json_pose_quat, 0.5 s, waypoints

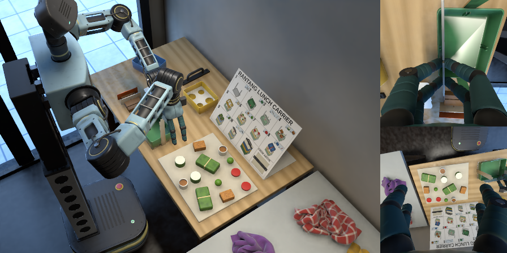R 327 -327 1235, 0 0 -100, 0 100 0, 112, tips 19 -66 131, 19 66 131, -19 66 131, -19 -66 131. L 397 21 915, 0 0 -100, -99 -17 0, 0, tips 19 6 130, 19 -6 130, -19 -6 131, -19 7 131. Base. Camera 28 -1145 2312, 26 57 -78, 91 -41 0
{"right": {"position": [0.327, -0.327, 1.235], "rotation": [0.001, 0.000, -1.000, -0.001], "gripper": 0.112, "thumb": [0.019, -0.066, 0.131], "index": [0.019, 0.066, 0.131], "middle": [-0.019, 0.066, 0.131], "ring": [-0.019, -0.066, 0.131]}, "left": {"position": [0.397, 0.021, 0.915], "rotation": [0.003, -0.764, 0.645, 0.000], "gripper": 0.000, "thumb": [0.019, 0.006, 0.130], "index": [0.019, -0.006, 0.130], "middle": [-0.019, -0.006, 0.131], "ring": [-0.019, 0.007, 0.131]}, "base": [0.000, 0.000, 0.000]}

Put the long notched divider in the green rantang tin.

{"right": {"rotation": [0.001, 0.000, -1.000, 0.000]}, "left": {"position": [0.351, 0.014, 0.903], "rotation": [-0.020, -0.764, 0.645, -0.020], "thumb": [0.019, -0.017, 0.115], "index": [0.019, 0.026, 0.105], "middle": [-0.019, 0.030, 0.103], "ring": [-0.019, -0.029, 0.104]}}
